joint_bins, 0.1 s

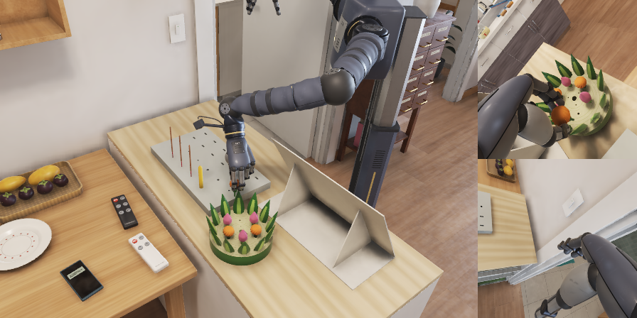R joints 145 56 -112 136 92 -78 78, 402 -181 455, 0 0 -100, 100 0 0, 96, tips 15 -12 123, 21 106 124, 4 106 125, -13 107 122, -28 104 102. L joints 90 68 -113 87 63 -92 133, 468 555 169, 0 0 -100, 32 -95 0, 28, tips 14 -25 124, 24 -67 125, 6 -67 125, -10 -41 62, -21 -40 56. Torso joints 820. Base. Camera 412 1485 959, 4 -80 -60, -100 -6 2

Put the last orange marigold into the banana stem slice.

128 128 128 128 128 128 128 255 128 128 128 128 128 128 128 128 128 128 128 128 128 128 128 122 127 128 121 130 133 132 34 128 128 128 128 128 128 128 128 128 128 128 128 128 128 128 128 128 128 128
